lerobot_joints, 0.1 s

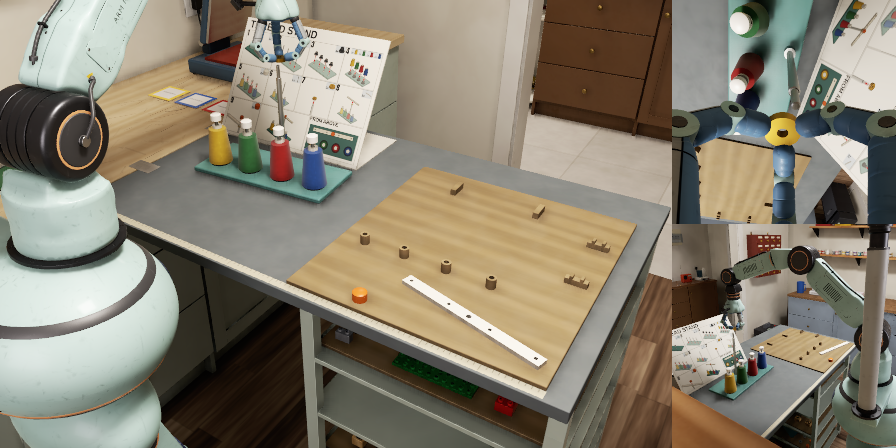R joints -9 38 68 -1 70 24, 603 90 260, 0 -1 -100, 97 -25 0, 21, tips 0 -20 132, 16 9 132, -15 9 132. Torso joints 317. Base. Camera -465 -798 707, 69 49 -53, 57 -82 -2
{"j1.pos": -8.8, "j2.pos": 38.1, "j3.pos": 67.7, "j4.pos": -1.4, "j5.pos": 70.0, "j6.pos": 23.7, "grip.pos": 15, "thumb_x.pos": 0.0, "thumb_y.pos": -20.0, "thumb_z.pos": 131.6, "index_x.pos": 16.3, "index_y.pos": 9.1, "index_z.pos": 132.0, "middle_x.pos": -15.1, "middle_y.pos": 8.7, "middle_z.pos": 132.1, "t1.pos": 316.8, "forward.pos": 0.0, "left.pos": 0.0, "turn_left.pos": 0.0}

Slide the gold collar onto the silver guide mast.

{"j1.pos": -9.9, "j2.pos": 40.2, "j3.pos": 64.5, "j4.pos": -1.1, "j5.pos": 70.7, "j6.pos": 24.5, "grip.pos": 5, "thumb_x.pos": 0.0, "thumb_y.pos": -14.0, "thumb_z.pos": 128.0, "index_x.pos": 7.3, "index_y.pos": 4.1, "index_z.pos": 126.0, "middle_x.pos": -7.1, "middle_y.pos": 3.6, "middle_z.pos": 126.2, "t1.pos": 316.8, "forward.pos": 0.0, "left.pos": 0.0, "turn_left.pos": 0.0}
